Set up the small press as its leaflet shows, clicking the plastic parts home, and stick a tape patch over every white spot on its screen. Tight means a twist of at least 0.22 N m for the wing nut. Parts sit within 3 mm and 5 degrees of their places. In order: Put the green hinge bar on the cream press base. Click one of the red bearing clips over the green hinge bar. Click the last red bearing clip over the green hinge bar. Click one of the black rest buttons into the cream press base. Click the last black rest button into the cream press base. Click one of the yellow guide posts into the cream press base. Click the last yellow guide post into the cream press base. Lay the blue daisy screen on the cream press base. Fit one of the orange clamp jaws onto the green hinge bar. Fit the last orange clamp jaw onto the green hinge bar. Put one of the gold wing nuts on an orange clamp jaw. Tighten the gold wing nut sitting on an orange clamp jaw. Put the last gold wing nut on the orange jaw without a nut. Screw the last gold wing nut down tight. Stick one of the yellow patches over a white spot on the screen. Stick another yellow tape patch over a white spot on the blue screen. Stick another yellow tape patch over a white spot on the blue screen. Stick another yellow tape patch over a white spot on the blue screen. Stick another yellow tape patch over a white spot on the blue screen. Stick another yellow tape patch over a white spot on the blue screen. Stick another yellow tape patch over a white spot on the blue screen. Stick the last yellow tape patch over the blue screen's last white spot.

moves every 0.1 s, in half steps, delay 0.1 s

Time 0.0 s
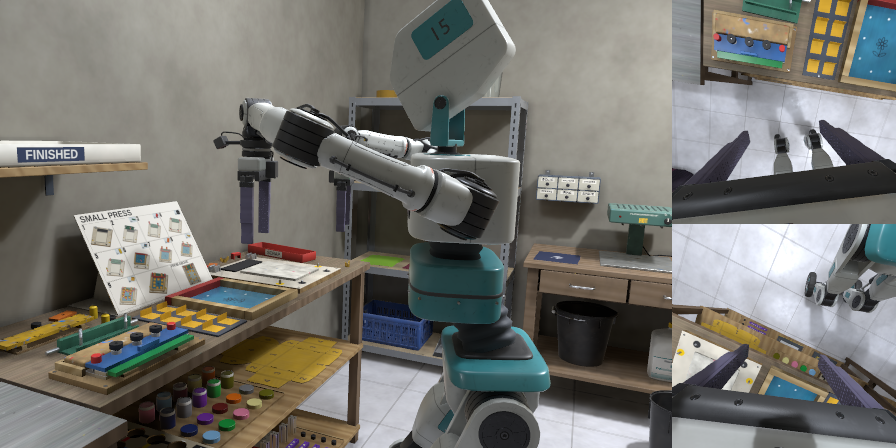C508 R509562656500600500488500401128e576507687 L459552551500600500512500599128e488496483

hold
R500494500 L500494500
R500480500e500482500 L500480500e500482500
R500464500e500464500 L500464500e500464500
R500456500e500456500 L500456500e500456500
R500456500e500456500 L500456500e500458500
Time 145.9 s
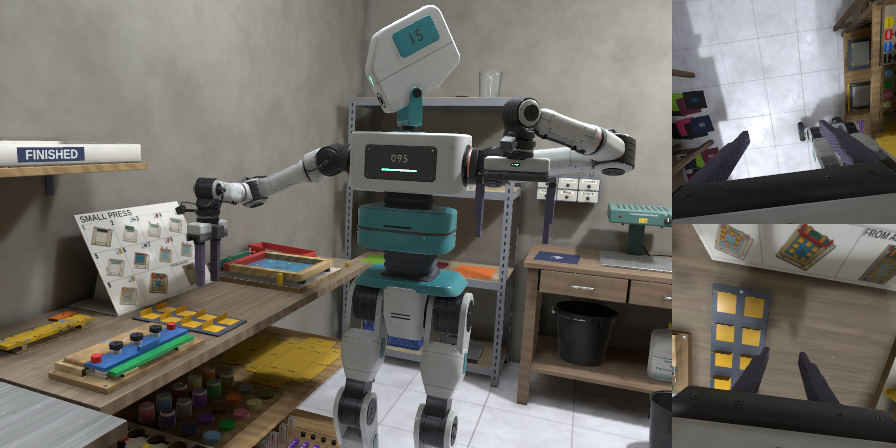C508 R410601627500600499541501591054e431543699 L594548538500600500408500540128e661501567

B569500501
B567500501
B565500501
B563500500
B560500500
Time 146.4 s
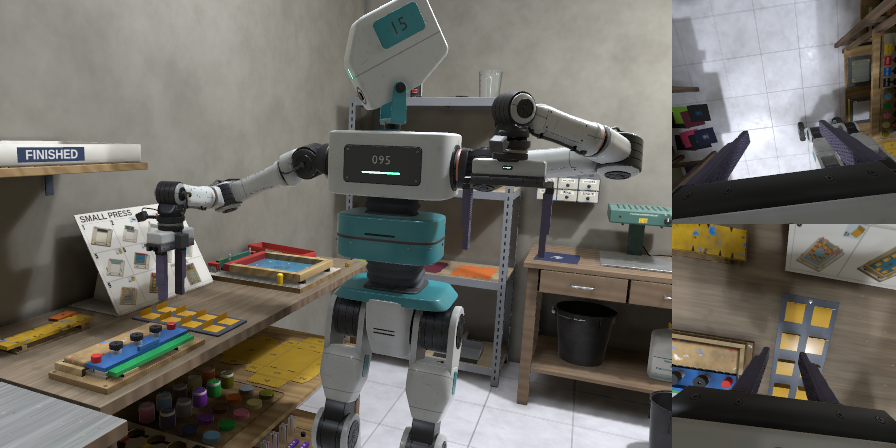C508 R395601592500600499540501592054e416543664 L580548503500600500408500540128e646501533

B557500501
B554500501
B550500500
B546500500
B542501501
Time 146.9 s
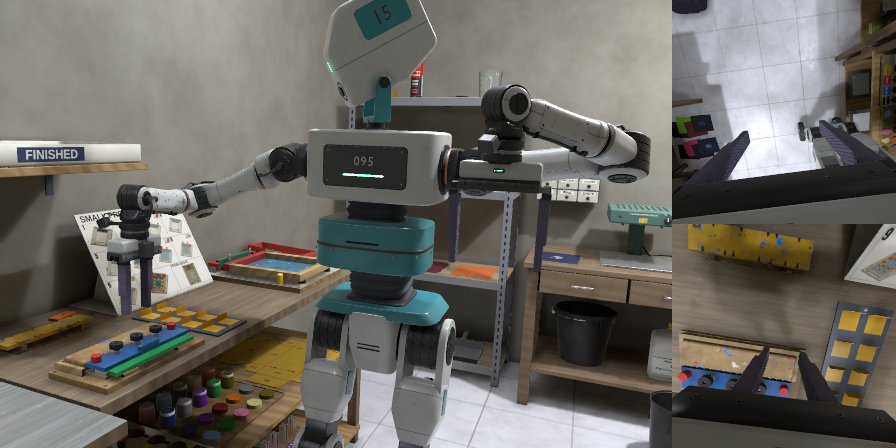C508 R383601565500600499540501592054e404543637 L568548476500600500408500540128e634501506

B538501501
B533500500
B528499500
B524500500
B519500500
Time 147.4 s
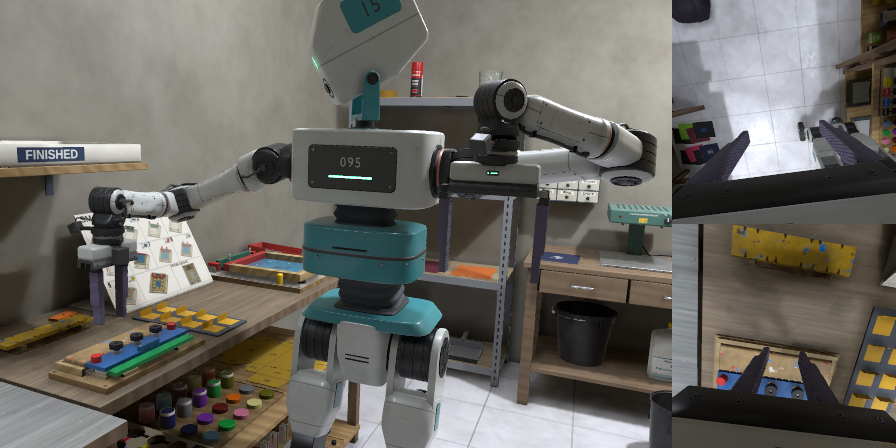C508 R376601548500600499540501592054e397543621 L561548460500600500408500540128e627501490

B514500500
B508500500
B503500500
hold
hold
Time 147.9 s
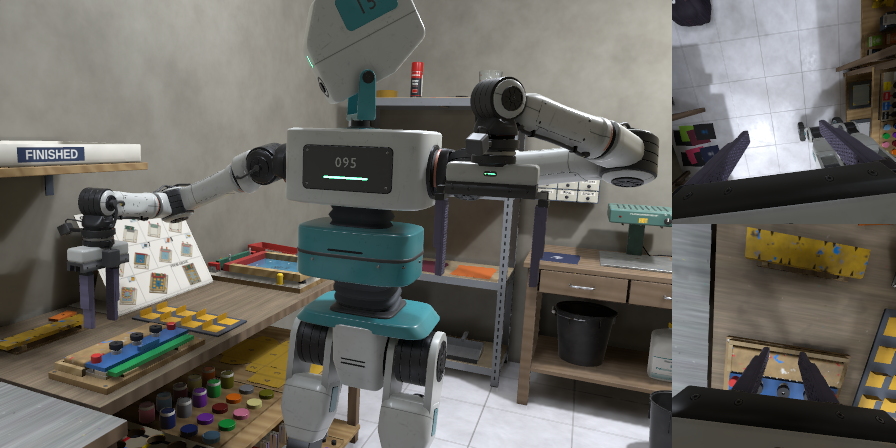C508 R375601545500600499540501592054e396543617 L560548456500600500408500540128e626501486

hold
hold
R492502517502508500500
R483504539506516501500
R472506566510526500500
R459508585512536503500e512486537
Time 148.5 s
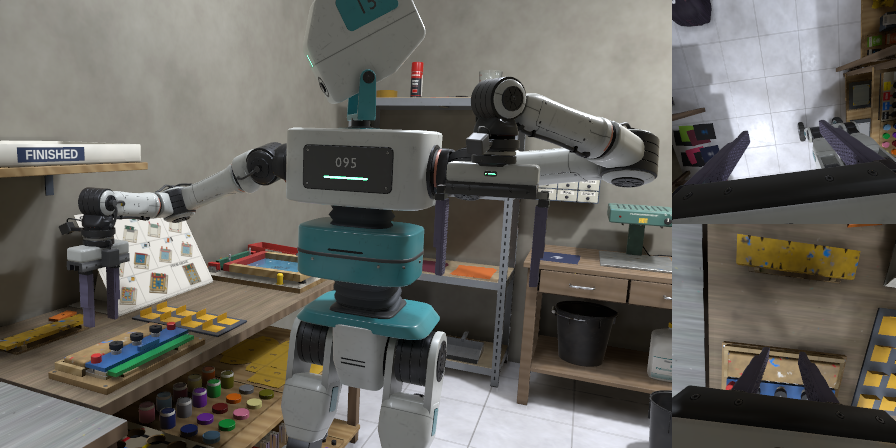C508 R372602551499600502548499588054e398543621 L560548456500600500408500540128e626501486

R439508593515544505500e507480532
R423504594517548506500
R413504590517548508500
R410504587518548510500
R418502578516542510500
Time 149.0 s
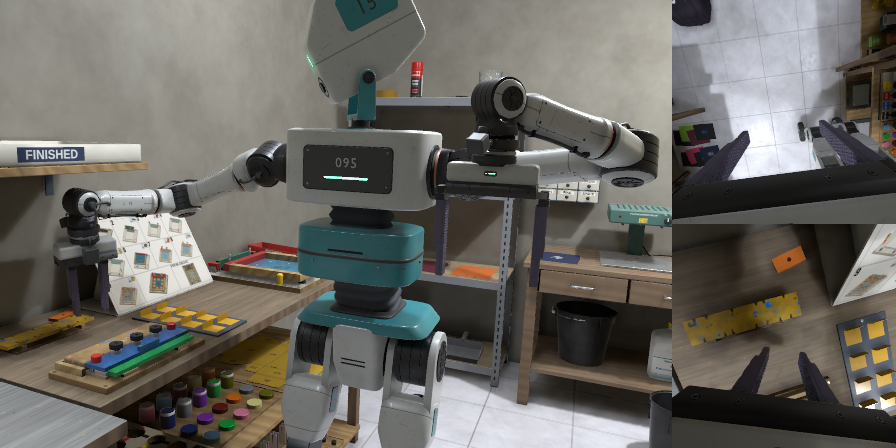C508 R353603576499599516581491559054e398539625 L560548456500600500408500540128e626501486

R431502565514534509500
R452502545510526508500
R468500526507516508500
R485500511
hold
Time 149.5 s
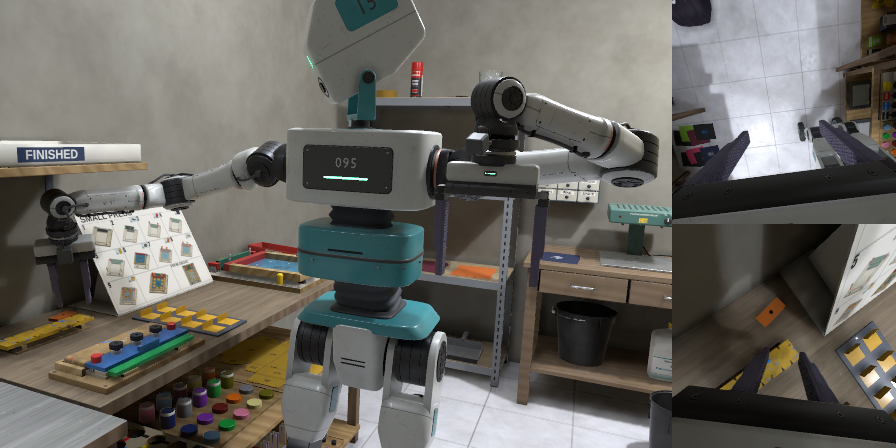C508 R339604589498597526593492535054e395536623 L560548456500600500408500540128e626501486

hold
R500500500
Re507524495
R500500500e511546486
Re514552481
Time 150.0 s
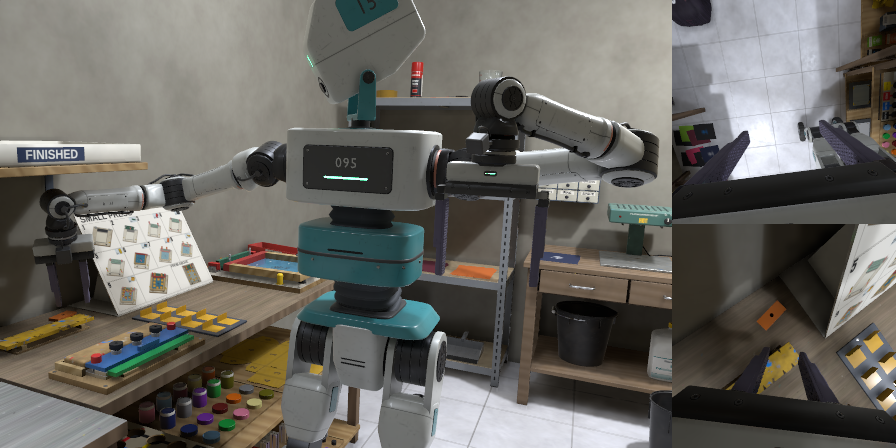C508 R338604590498597526593493535054e397541621 L560548456500600500408500540128e626501486

Re513550476
Re514548474
Re512544472
hold
hold
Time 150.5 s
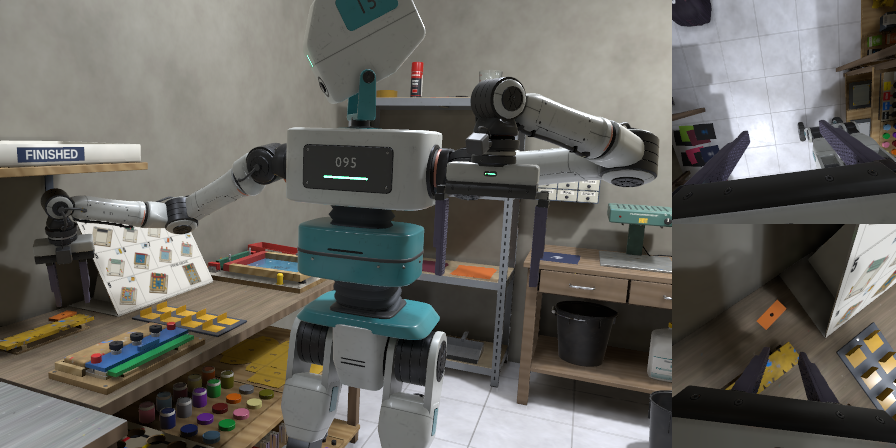C508 R338604590498597526593493535054e400552615 L560548456500600500408500540128e626501486

hold
hold
R487500512502506502500
R474502525505514505500e487476503
R457502540509522508500e476452507
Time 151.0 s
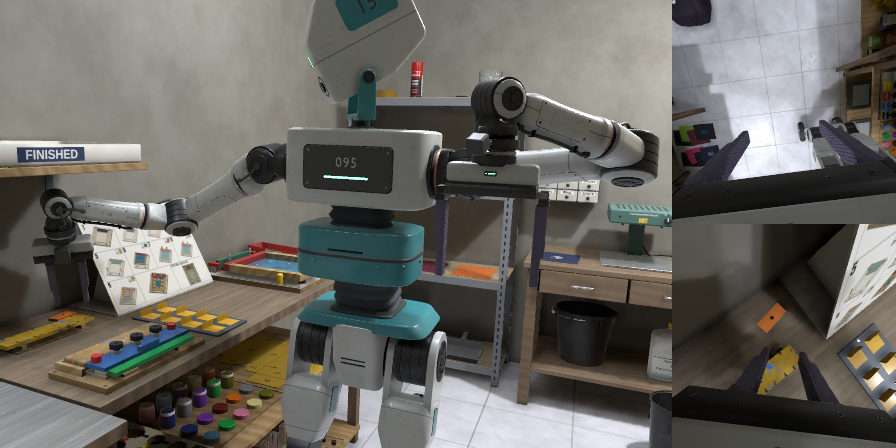C508 R335604592498596528595494530054e399549616 L560548456500600500408500540128e626501486

R444502553510528510500e469438503
R446508552508528510500e471444494
R454514541506522510500e479468483
R472520525505514507500
R488524508
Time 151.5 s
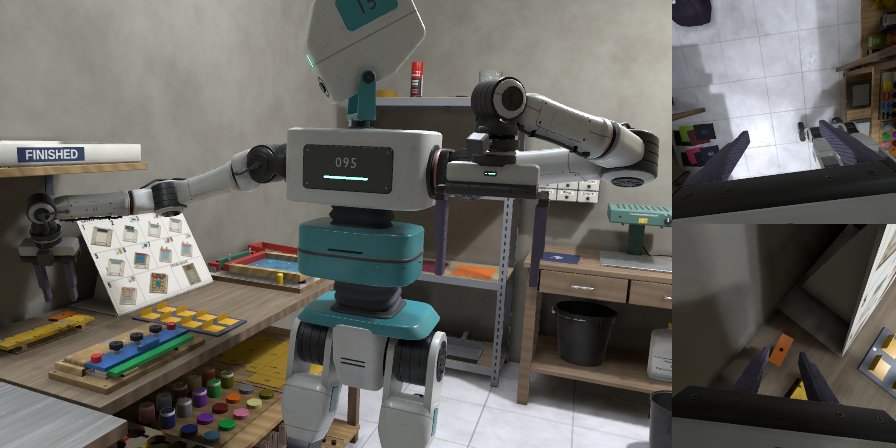C508 R323607604498593536600500508054e392539613 L560548456500600500408500540128e626501486

R498516502
R500506500
hold
hold
hold
R499510504
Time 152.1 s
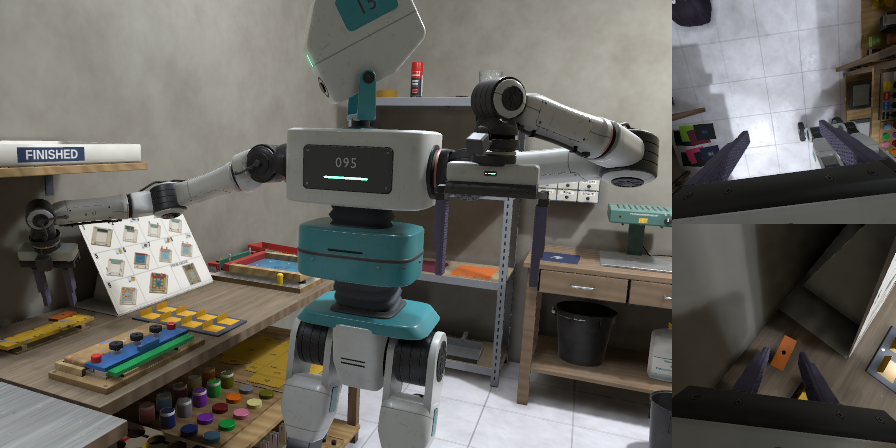C508 R323609604497593536600500508054e392540612 L560548456500600500408500540128e626501486

R499522506
R500532508
R500534510
R498524508
R499512504500500500460
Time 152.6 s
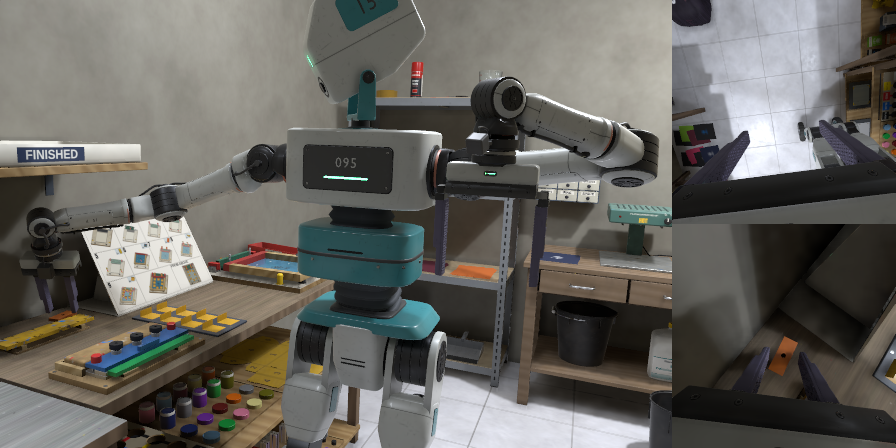C508 R323616606497593536600500508054e393542611 L560548456500600500408500540128e626501486

R500508502500500500460
R500506502500500500460
hold
R500500500500500500463
hold
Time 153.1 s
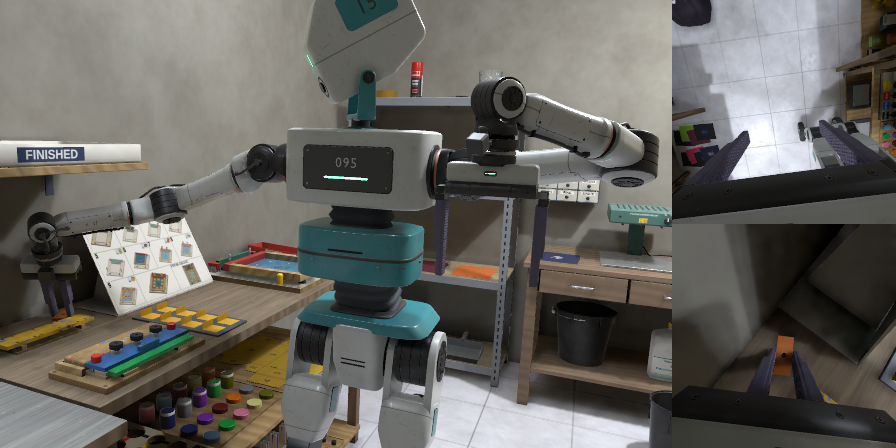C508 R323618607497593536600500508029e393543611 L560548456500600500408500540128e626501486

R500500500
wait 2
R500480498
R501456496
R502434490
R505426475
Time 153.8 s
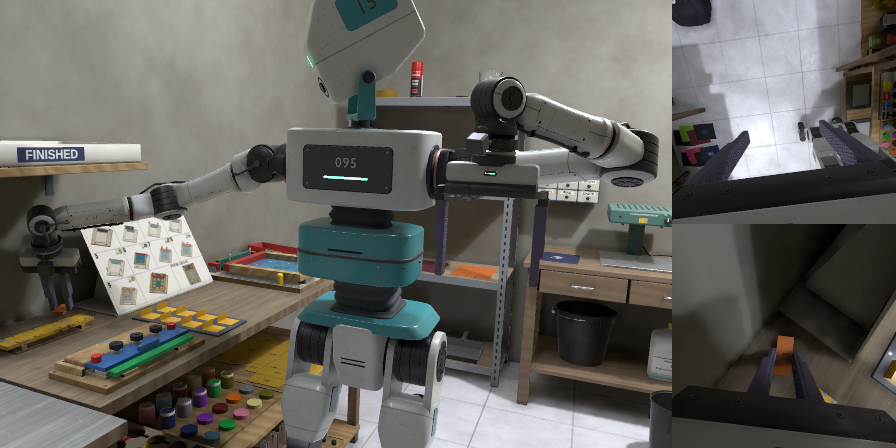C508 R323611606497593536600500508029e393540612 L560548456500600500408500540128e626501486

R514442446
R522466415
R527486395
R529496385e490512441
R529500384e489504436
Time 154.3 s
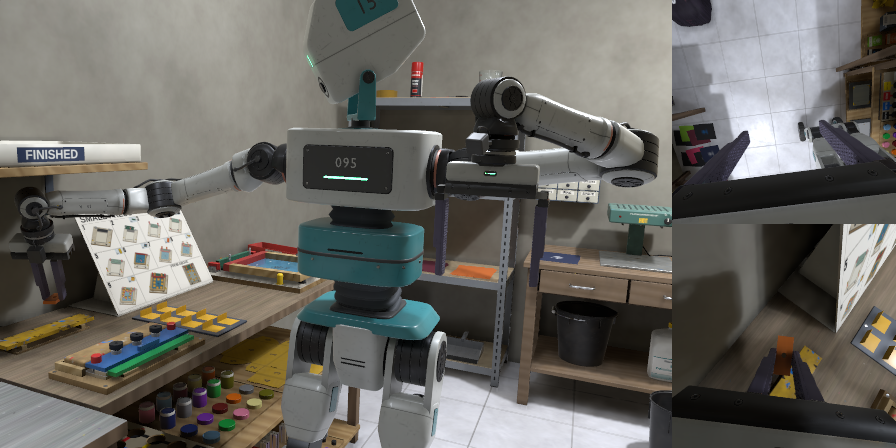C508 R328600585497593536600500508029e390538607 L560548456500600500408500540128e626501486

R531500384e491506428
R531500382e494504423
R529500384e497498418
R527500391e502498416
R523500403e504492423
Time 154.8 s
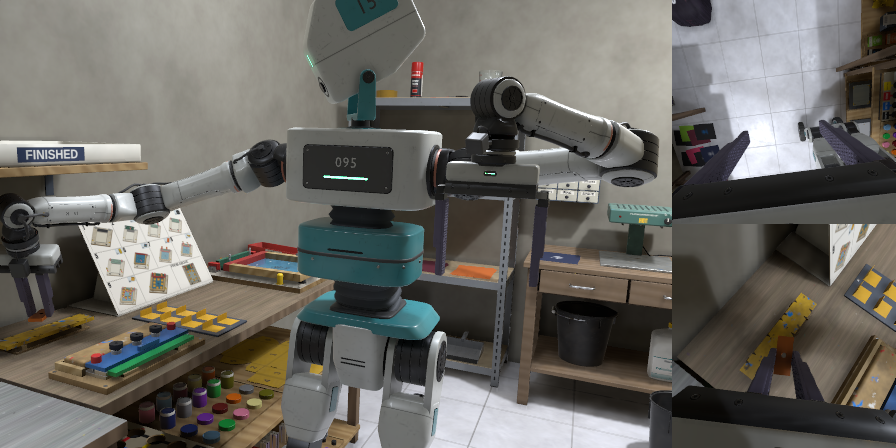C508 R337600550498593536600500508029e389539582 L560548456500600500408500540128e626501486

R517500430
R509498457
R504500480
hold
hold
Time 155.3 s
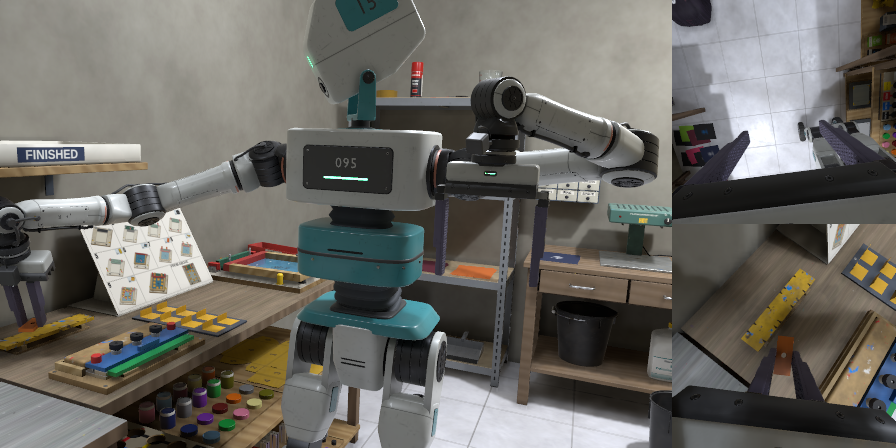C508 R340600539497593536600500508029e390538573 L560548456500600500408500540128e626501486

hold
hold
B497500500
B492500500
B486500500
B480500500
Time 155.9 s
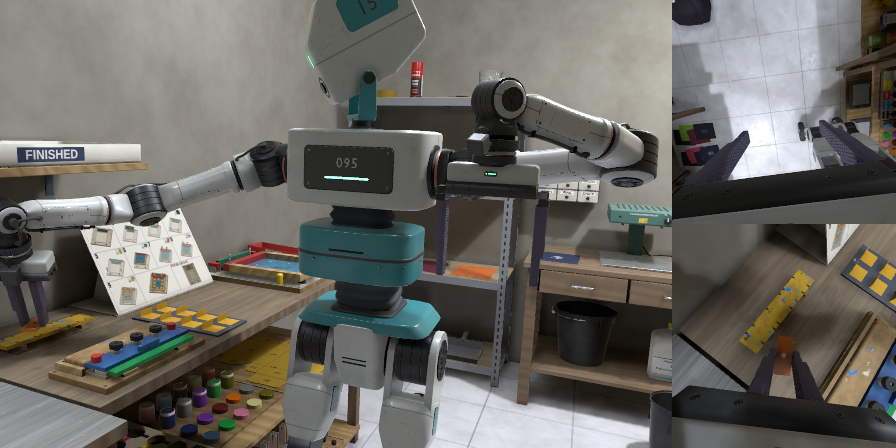C508 R341600542497593536600500508029e391538576 L561548459500600500408500540128e627501489

B475500500
B470500500
B465500499
B461500499
B456500500
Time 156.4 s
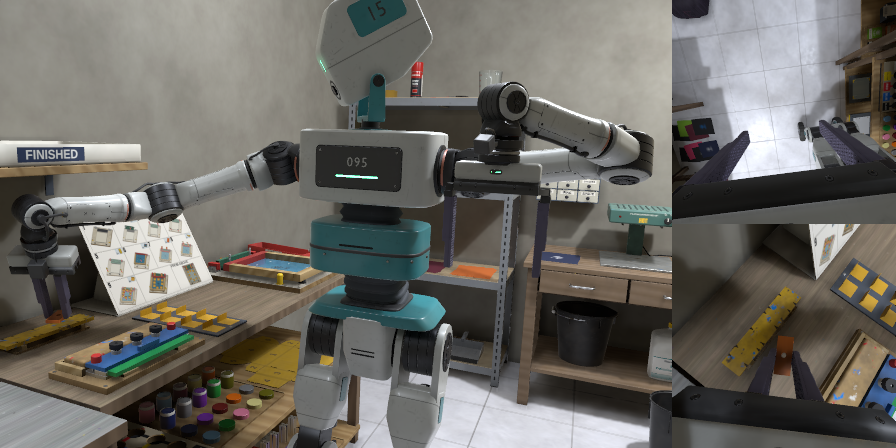C508 R348600559497593536600500508029e398538592 L568548476500600500408500540128e634501505

B452500500
B448500500
B444500499
B440500499
B438500500
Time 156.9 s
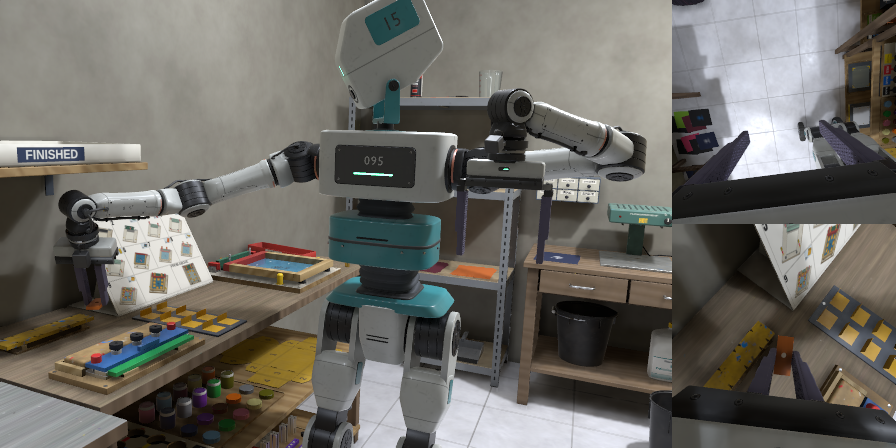C508 R360600587497593536600500508029e410538620 L580548503500600500408500540128e646501533

B435500500
B433500499
B431500499
B430500500
B429500500
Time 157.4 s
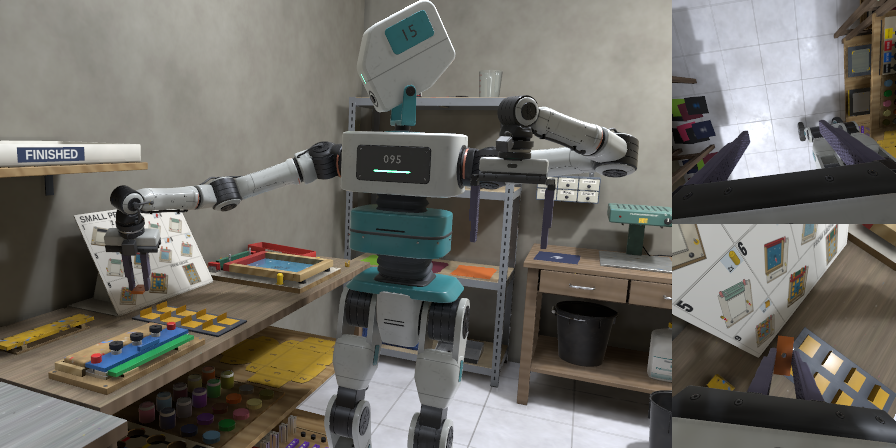C508 R375600622497593536600500508029e425538655 L595548538500600500408500540128e661501567

B428500499
B428500499
B429500500
B430500500
B431500499
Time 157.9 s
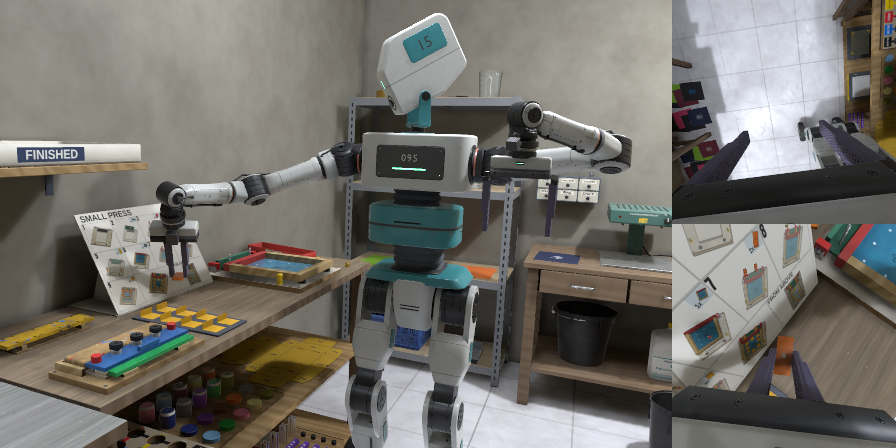C508 R390600655497593536600500507029e438538685 L609548571500600500408500540128e674501597

B432500499
B434500500
B437500500
B440500499
B443500499
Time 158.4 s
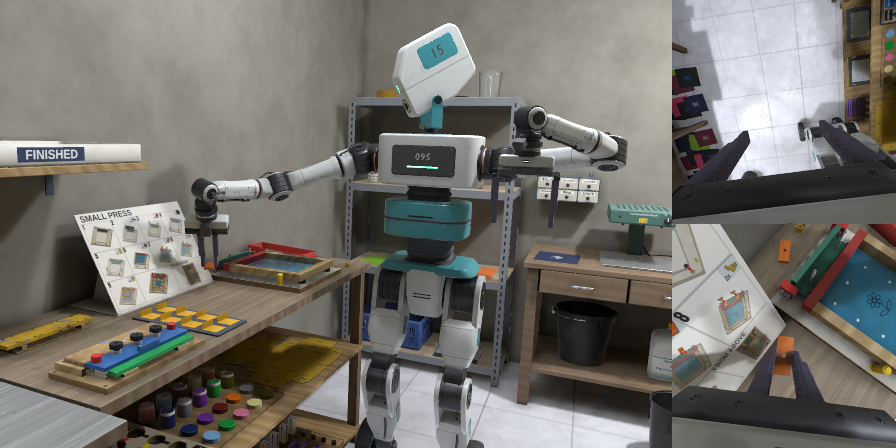C508 R405600690497593536600500507029e454538719 L624548605500600500409500540128e689501631

B447500500
B451500500
B454500500
B459500500
B464500499
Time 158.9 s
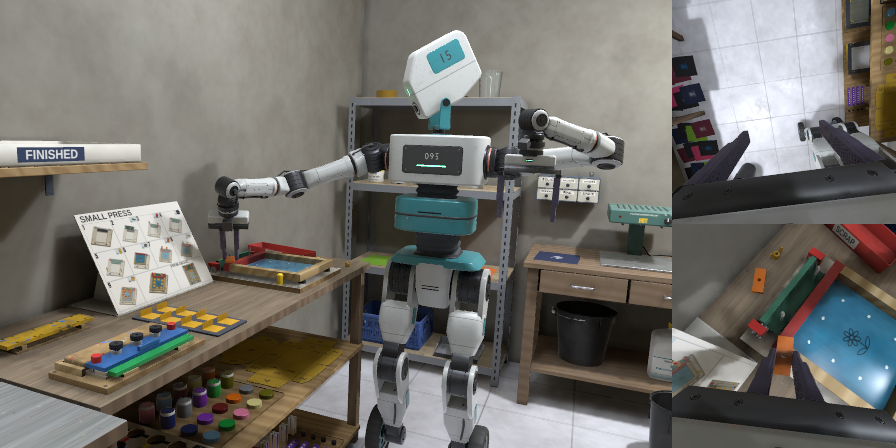C508 R417600718498593536600500507029e467538751 L636548633500600500409500541128e702501662

B469500499
B474500500
B479500500
B485500500
B490500500
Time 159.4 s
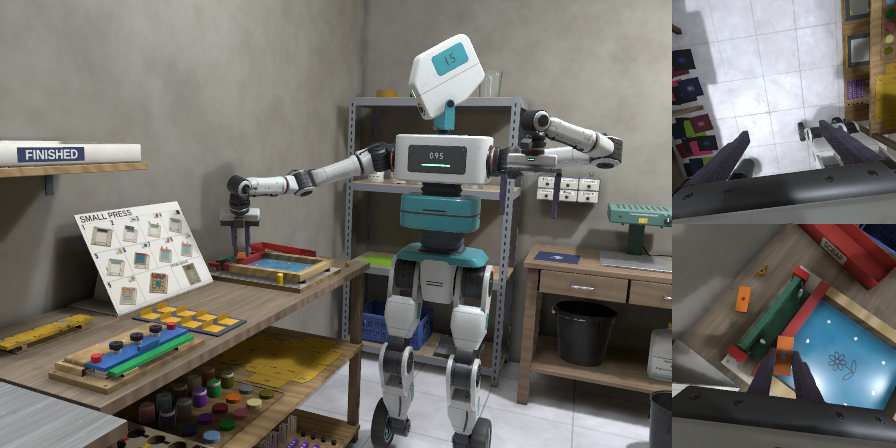C508 R422600730498593536600500507029e473538763 L641548645500600500409500541128e708501674

hold
hold
hold
hold
hold
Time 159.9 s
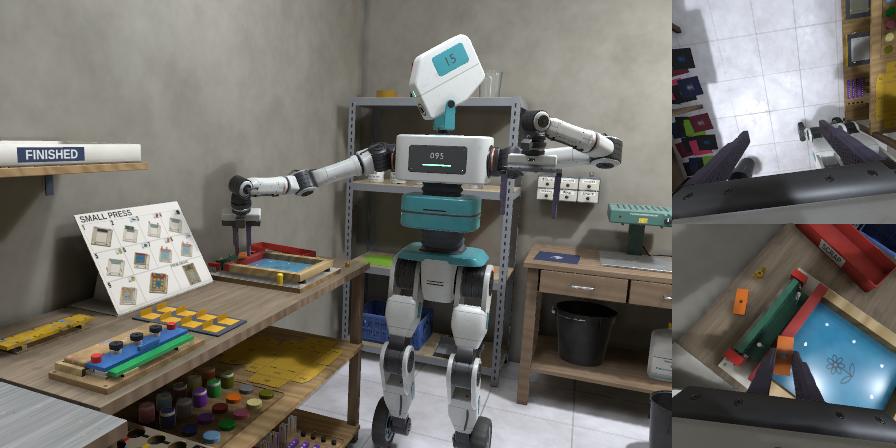C508 R423600731498593536600500507029e473538764 L642548646500600500409500541128e708501675

R500482500
R498464500500496500500
R493456503498484500500e487476522
R487458505496468497500
R478474506493452496500
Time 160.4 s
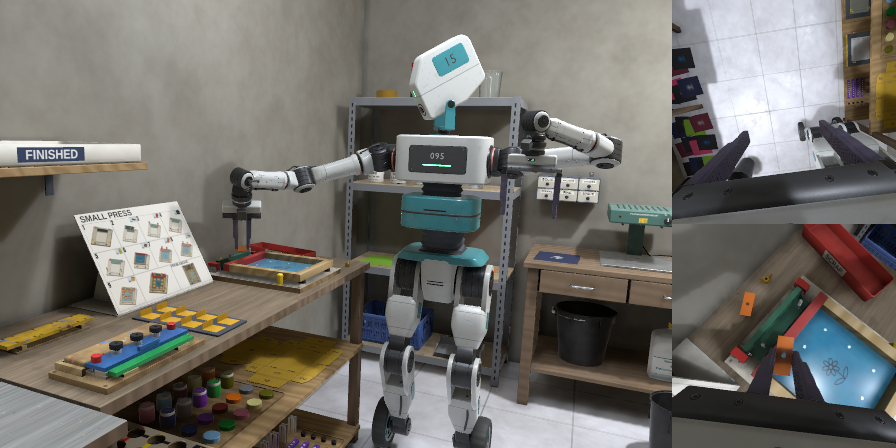C508 R421592732494594534598500520029e471534768 L642548646500600500409500541128e708501675

R473492505493440496500
R471500504496434499500
R471500504498434502500
R472498507499434504500
R472500507501436504500
